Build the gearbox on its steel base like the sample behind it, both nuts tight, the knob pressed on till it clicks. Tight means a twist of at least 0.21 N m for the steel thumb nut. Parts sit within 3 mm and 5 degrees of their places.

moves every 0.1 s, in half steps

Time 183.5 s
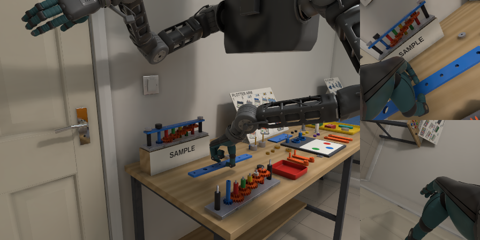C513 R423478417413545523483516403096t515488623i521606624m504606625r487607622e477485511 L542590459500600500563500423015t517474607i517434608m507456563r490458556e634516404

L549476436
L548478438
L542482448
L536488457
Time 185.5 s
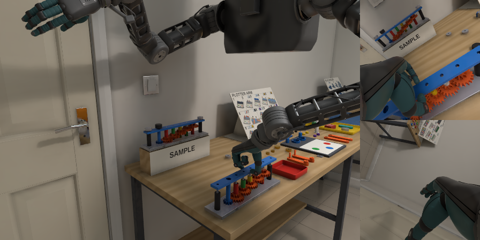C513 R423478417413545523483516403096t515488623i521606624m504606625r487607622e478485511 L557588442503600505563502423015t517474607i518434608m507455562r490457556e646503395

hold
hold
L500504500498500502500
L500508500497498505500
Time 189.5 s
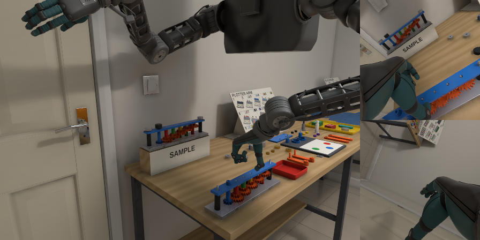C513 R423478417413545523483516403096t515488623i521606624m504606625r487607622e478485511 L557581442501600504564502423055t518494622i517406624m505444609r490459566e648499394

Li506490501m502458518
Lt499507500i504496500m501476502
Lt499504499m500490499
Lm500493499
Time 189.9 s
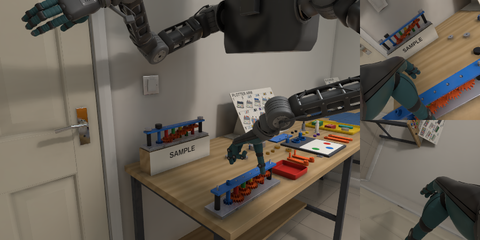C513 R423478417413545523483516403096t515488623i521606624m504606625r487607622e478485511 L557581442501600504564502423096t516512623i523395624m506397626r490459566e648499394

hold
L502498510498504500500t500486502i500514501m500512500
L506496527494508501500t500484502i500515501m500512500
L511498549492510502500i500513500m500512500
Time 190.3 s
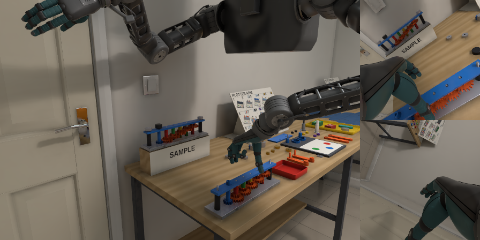C513 R423478417413545523483516403096t515488623i521606624m504606625r487607622e478485511 L558581444501600502562501422083t515503624i523406626m506404625r490460566e648500394

L517504568497510503500i501511500m500512500
L520512582500510500500t500492500i501512500m500512500
L524518591500510500500i500512500m500512500
L524520599500512500500t499500498i500511500m500512500
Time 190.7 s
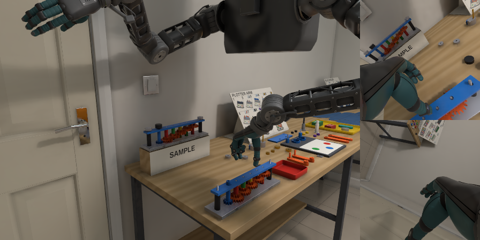C513 R423478417413545523483516403096t515488623i521606624m504606625r487607622e478485511 L562583459500600500556500417058t516491625i524420625m506418625r490460566e647506399

L527522601500512500500t499493499i500505500m500505500
L526522599500510500500t500490500i500504500m500505500
L527520601500510500500t500489500m500503500
L527520601500510500500t500499500i500503500
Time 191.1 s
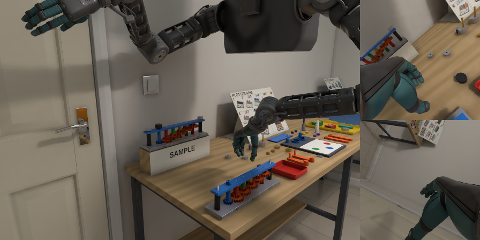C513 R423478417413545523483516403096t515488623i521606624m504606625r487607622e478485511 L567588480500600500549500413042t515483625i524427625m506425625r490460566e646515408

L525520601500512500500t500496499i500504499m500505499r500500498
L526522599500512500500t500498500i500501500m500501500r500501500
L526520599500510500500t501492499i500502500m500503499r500500499
L526520599500510500500t500498500i500498500m500498500r500500501
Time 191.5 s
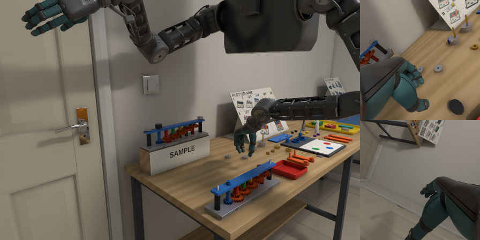C513 R423478417413545523483516403096t515488623i521606624m504606625r487607622e478485511 L572592501500600499542499409036t515479624i524429625m506429625r490460565e645523420

L526520597500510500500i500498500
L523522585502512500500
L518522570502512500500
L512524546500508500500
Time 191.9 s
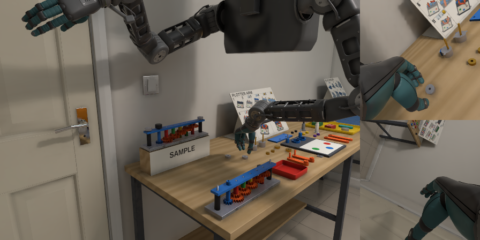C513 R423478417413545523483516403096t515488623i521606624m504606625r487607622e478485511 L577597519501600500535500406036t515478624i524427625m506427625r490460566e642529432

L505526523
L503522503
L500512498
hold
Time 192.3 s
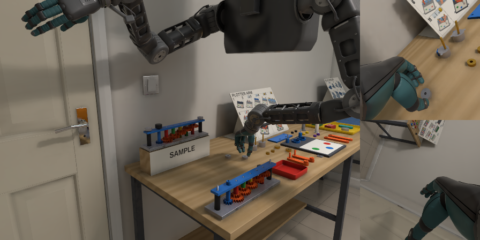C513 R423478417413545523483516403096t515488623i521606624m504606625r487607622e478485511 L578601522500600499534499406036t515479624i524427625m506427625r490460566e641530434

hold
hold
L500510498
L498520498
L498524498
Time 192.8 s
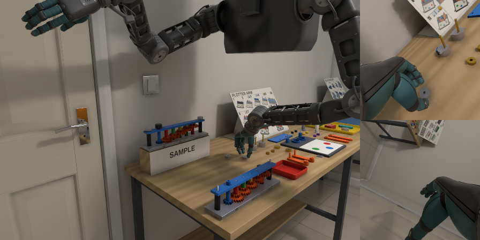C513 R423478417413545523483516403096t515488623i521606624m504606625r487607622e478485511 L577603522500600500534499406036t515479624i524427625m506427625r490460566e640530435

L500518498
L502512500
L500504500
hold
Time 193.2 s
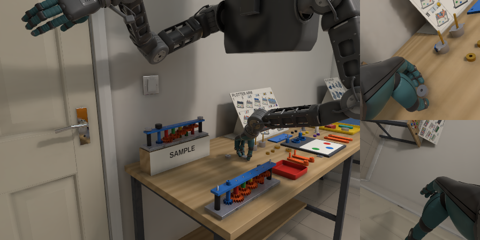C513 R423478417413545523483516403096t515488623i521606624m504606625r487607622e478485511 L577606521500600500534500406036t515479624i524427625m506427625r490460566e640530435

Lt500495500i500505500m500505500
L500500500t500499500i500501500m500500501
Lt500494500i500502500m500502500r500500499
Li500505500m500505500r500500501
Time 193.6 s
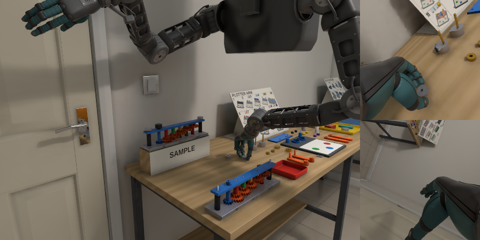C513 R423478417413545523483516403096t515488623i521606624m504606625r487607622e478485511 L577606521500600500534500406030t515475624i524430625m506429625r490460566e640530435

Li500505500m500505500r500500501
Lt500497500i500505500m500505500
Lt500501500i499500500m500505500
L500502500t500497499i499502499m500501499r500500499
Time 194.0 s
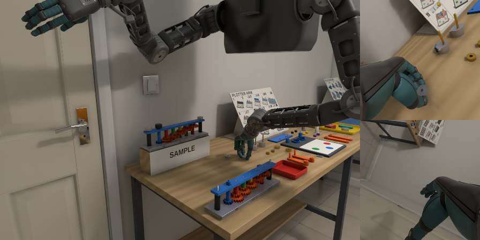C513 R423478417413545523483516403096t515488623i521606624m504606625r487607622e478485511 L577606521500600500534500406024t515473624i524433625m506436625r490460567e640530435

Lt501492498i499504499m500502499r500500497
Lt501490498
Lt500495499i500502500m500501500r500500497
Lt500495499i500504499m500501499r500500497
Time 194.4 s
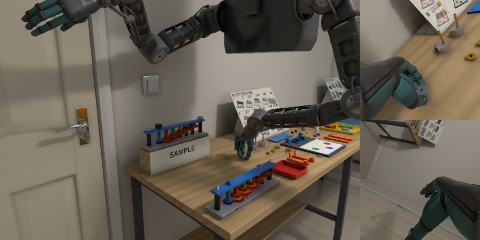C513 R423478417413545523483516403096t515488623i521606624m504606625r487607622e478485511 L577606521500600500534500406022t515471624i524433625m506435625r490460563e640530435

Lm500502499r500500497
Lt501493499i500505499m500503499r500500497
Lr500500497
hold
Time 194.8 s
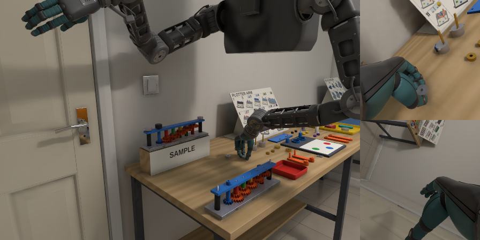C513 R423478417413545523483516403096t515488623i521606624m504606625r487607622e478485511 L577606521500600500534500406021t515471624i524434625m506436625r490460559e640530435

L502498500r500499498
L501490496
L502480489
L502472473i499505499r500499499
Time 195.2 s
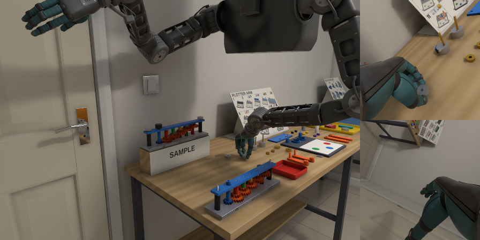C513 R423478417413545523483516403096t515488623i521606624m504606625r487607622e478485511 L577603520500600500534500406021t515471624i524434625m506436625r490459558e640530434

L506466454
L509460430
L510454416
L512452405t501493498r500499499
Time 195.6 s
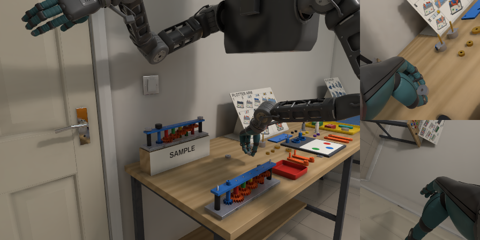C513 R423478417413545523483516403096t515488623i521606624m504606625r487607622e478485511 L579594505500600500534500406021t515471624i524434626m506436625r490458557e645524422

L513450401t501491497i499506498
L512450399t501490497m500503499
L512450399i499507498
L513450403
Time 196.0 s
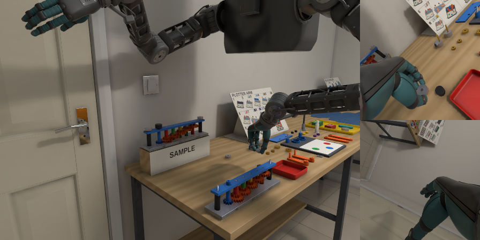C513 R423478417413544523483516403096t515488623i521606624m504606625r487607622e478485511 L582584484500600500534500406021t515470624i524434625m506436625r490457556e650511406

L512452405
L508460418
L508470433
L508482451t502492498i498506498
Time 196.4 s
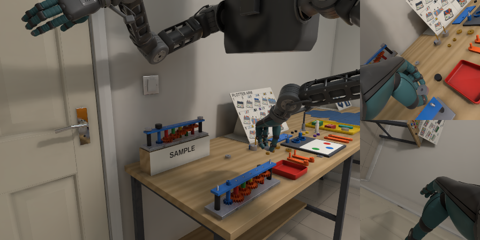C513 R423478417413545523483516403096t515488623i521606624m504606625r487607622e478485511 L584576468500600500534500406021t515470624i524434625m506436625r490457556e655496395

L504492464t502494499i499505499m500502500
L502496481
hold
Lm500501499
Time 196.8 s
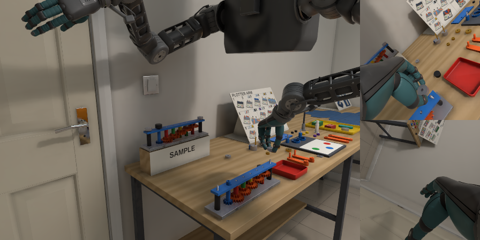C513 R423478417413545523483516403096t515488623i521606624m504606625r487607622e477485511 L585575465501600500534500406021t516471624i524434625m506436625r490457556e657492393

hold
L500504500
L500518500
L500530500
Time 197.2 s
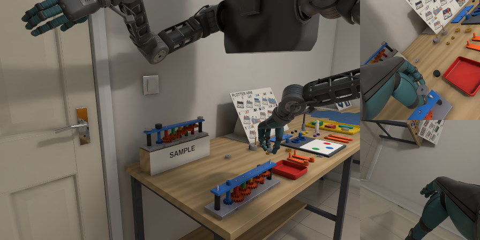C513 R423478417413545523483516403096t515488623i521606624m504606625r487607622e478485511 L585578465501600500534500406021t516471624i524434625m506436625r490457556e656493393

L500532500
L500526500500500502500
L500518500
L500510500
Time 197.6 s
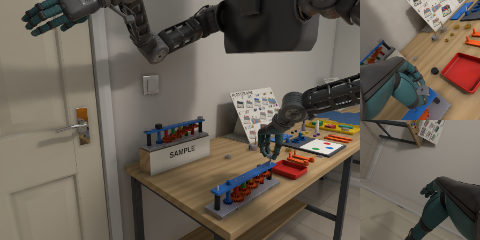C513 R423478417413545523483516403096t515488623i521606624m504606625r487607622e478485511 L585582465500600500534500406021t516471624i524434625m506436625r490457556e655495394

L500508500
L500508500
L500508500
L500508500
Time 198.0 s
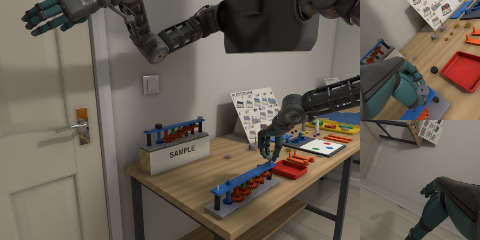C513 R423478417413545523483516403096t515488623i521606624m504606625r487607622e478485511 L585584465500600500534500406021t516471624i524434625m506436625r490457556e655496395

hold
hold
hold
L500504500
L500508500
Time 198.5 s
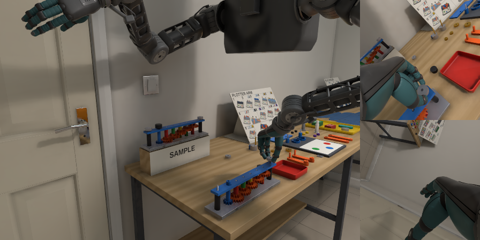C513 R423478417413545523483516403096t515488623i521606624m504606625r487607622e478485511 L585585465500600500534500406021t516471624i524434625m506436625r490457556e655496395

L500510502
L500508502
L500506502t501492498
Lt501490497i499506498m500501500
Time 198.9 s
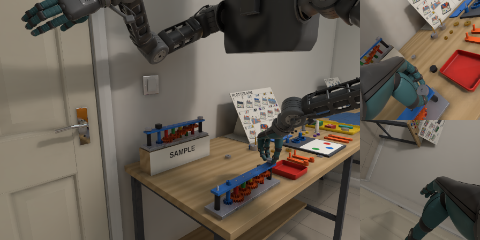C513 R423478417413545523483516403096t515488623i521606624m504606625r487607622e478485511 L585586465500600500534500406021t515472624i524435625m506436624r490457556e655497395

Lt501489497
Lm500502500
L500502502500508500500t502487497i499507499
L500504502500546500500t502486496i498507498m500503499
L500504502500590500500
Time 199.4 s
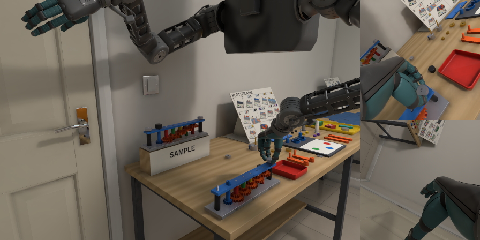C513 R423478417413545523483516403096t515488623i521606624m504606625r487607622e478485511 L585586465500600500522500402020t515471624i524435625m506436625r490457556e652498395

L500504502500612500500i499508498
L501504504500618498500m500502500
L503504503500618498500
L503504503500618498500
